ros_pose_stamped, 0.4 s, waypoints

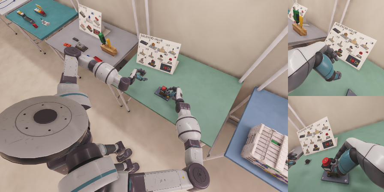R 705 183 946, -29 76 -57, 93 36 0, 11, tips 23 34 153, 24 75 154, 9 56 79. L 594 400 1003, 75 -19 -64, -25 -97 0, 46, tips 21 -25 153, 34 -91 155, 9 -91 155. Base. Camera 298 -295 1996, 17 46 -87, 87 -49 -9
right_pose: {position: {x: 0.7055, y: 0.1830, z: 0.9457}, orientation: {x: -0.501, y: -0.732, z: -0.262, w: 0.379}}
right_gripper: {position: 0.0109}
right_thumb: {thumb_x: 0.0231, thumb_y: 0.0343, thumb_z: 0.1529}
right_index: {index_x: 0.0238, index_y: 0.0752, index_z: 0.1544}
right_middle: {middle_x: 0.0091, middle_y: 0.0560, middle_z: 0.0786}
left_pose: {position: {x: 0.5938, y: 0.3999, z: 1.0030}, orientation: {x: 0.899, y: -0.113, z: 0.421, w: 0.051}}
left_gripper: {position: 0.0459}
left_thumb: {thumb_x: 0.0213, thumb_y: -0.0248, thumb_z: 0.1534}
left_index: {index_x: 0.0336, index_y: -0.0909, index_z: 0.1548}
left_middle: {middle_x: 0.0093, middle_y: -0.0913, middle_z: 0.1548}
base: {forward: 0.0000, left: 0.0000, turn_left: 0.000}

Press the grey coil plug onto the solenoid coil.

right_pose: {position: {x: 0.7075, y: 0.1840, z: 0.9417}, orientation: {x: -0.483, y: -0.747, z: -0.248, w: 0.384}}
right_gripper: {position: 0.0096}
right_thumb: {thumb_x: 0.0227, thumb_y: 0.0345, thumb_z: 0.1530}
right_index: {index_x: 0.0238, index_y: 0.0762, index_z: 0.1545}
right_middle: {middle_x: 0.0091, middle_y: 0.0551, middle_z: 0.0785}
left_pose: {position: {x: 0.5941, y: 0.3997, z: 1.0028}, orientation: {x: 0.899, y: -0.113, z: 0.421, w: 0.051}}
left_gripper: {position: 0.0460}
left_thumb: {thumb_x: 0.0216, thumb_y: -0.0252, thumb_z: 0.1534}
left_index: {index_x: 0.0335, index_y: -0.0899, index_z: 0.1548}
left_middle: {middle_x: 0.0093, middle_y: -0.0904, middle_z: 0.1548}
base: {forward: -0.0012, left: 0.0003, turn_left: 0.000}
